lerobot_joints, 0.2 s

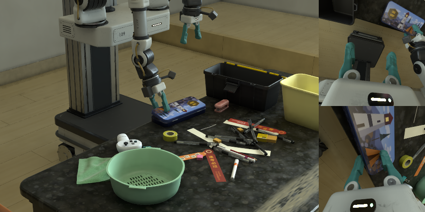R joints 6 53 0 121 -25 -18 -69, 435 -195 473, 38 9 -92, 92 -5 38, 34. L joints -27 21 -1 112 0 48 27, 402 5 683, 0 0 -100, 0 -100 0, 72. Torso joints 373. Camera 1585 -1495 1225, -61 69 -39, 75 67 0
{"right_j1.pos": 6.0, "right_j2.pos": 52.7, "right_j3.pos": -0.1, "right_j4.pos": 121.4, "right_j5.pos": -24.5, "right_j6.pos": -17.7, "right_j7.pos": -69.0, "right_grip.pos": 48, "left_j1.pos": -27.4, "left_j2.pos": 20.8, "left_j3.pos": -0.5, "left_j4.pos": 111.7, "left_j5.pos": 0.2, "left_j6.pos": 47.5, "left_j7.pos": 26.7, "left_grip.pos": 100, "t1.pos": 372.8}

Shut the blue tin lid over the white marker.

{"right_j1.pos": 6.2, "right_j2.pos": 54.2, "right_j3.pos": 0.0, "right_j4.pos": 120.3, "right_j5.pos": -24.7, "right_j6.pos": -17.6, "right_j7.pos": -68.9, "right_grip.pos": 42, "left_j1.pos": -27.4, "left_j2.pos": 20.9, "left_j3.pos": -0.5, "left_j4.pos": 111.6, "left_j5.pos": 0.2, "left_j6.pos": 47.6, "left_j7.pos": 26.7, "left_grip.pos": 100, "t1.pos": 372.4}
